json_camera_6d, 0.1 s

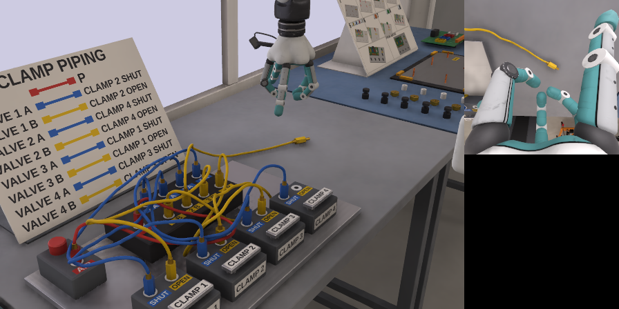R 134 -130 1222, 3 90 45, 100 -2 -2, 18, tips 0 -17 133, 107 -35 134, 10 14 132, -10 14 133, -110 -35 132. Base. Camera 558, -1 -89 -45
{"arm": {"position": [0.134, -0.130, 1.222], "rotation": [0.004, -0.445, 0.895, 1.000, -0.025, -0.016], "gripper": 0.018, "thumb": [0.000, -0.017, 0.133], "index": [0.107, -0.035, 0.134], "middle": [0.010, 0.014, 0.132], "ring": [-0.010, 0.014, 0.133], "little": [-0.110, -0.035, 0.132]}, "base": [0.000, 0.000, 0.000]}

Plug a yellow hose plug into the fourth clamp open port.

{"arm": {"position": [0.140, -0.109, 1.239], "rotation": [0.271, -0.446, 0.853, 0.962, 0.097, -0.255], "gripper": 0.018, "thumb": [0.000, -0.017, 0.133], "index": [0.110, -0.036, 0.132], "middle": [0.010, 0.014, 0.133], "ring": [-0.010, 0.014, 0.133], "little": [-0.113, -0.036, 0.129]}, "base": [0.000, 0.000, 0.000]}
